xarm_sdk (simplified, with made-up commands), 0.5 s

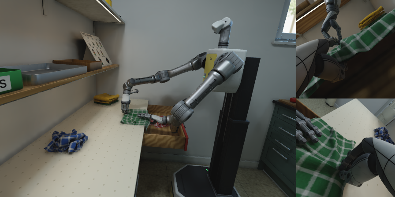R 717 -82 835, 2 3 -100, 0 100 3, 0, tips 18 45 133, 25 59 135, 6 57 135, -11 53 132. L 535 -46 749, 60 -14 -78, -76 18 -62, 71, tips 24 -73 117, 29 -155 105, 5 -165 110, -19 -157 105. Base. Camera 514 1200 1313, 2 -96 -26, -100 -4 7
right.set_servo_cartesian([717.3, -82.2, 835.0, 178.2, 1.0, 180.0])
right.set_gripper_position(0)
right.move_thumb(17.7, 44.6, 132.7)
right.move_index(25.1, 58.9, 135.1)
right.move_middle(6.4, 57.3, 134.7)
right.move_ring(-11.1, 53.3, 131.5)
left.set_servo_cartesian([535.0, -45.9, 749.0, -141.6, -0.1, -103.0])
left.set_gripper_position(582)
left.move_thumb(23.7, -72.9, 117.4)
left.move_index(29.2, -154.9, 104.6)
left.move_middle(5.1, -165.3, 110.5)
left.move_ring(-19.1, -156.6, 105.4)
base.move(0.0, 0.0, 0.0)

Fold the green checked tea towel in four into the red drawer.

right.set_servo_cartesian([717.4, -82.2, 835.0, 178.2, 1.0, 180.0])
right.move_thumb(17.8, 50.8, 130.3)
right.move_index(23.9, 53.0, 133.0)
right.move_middle(6.3, 54.8, 133.5)
left.set_servo_cartesian([533.6, -44.4, 762.6, -142.2, 0.1, -102.9])
left.move_thumb(23.4, -72.2, 118.2)
left.move_index(29.2, -154.8, 104.7)
left.move_middle(5.1, -165.4, 110.4)
left.move_ring(-19.1, -155.9, 105.3)
base.move(0.2, 0.1, 0.0)
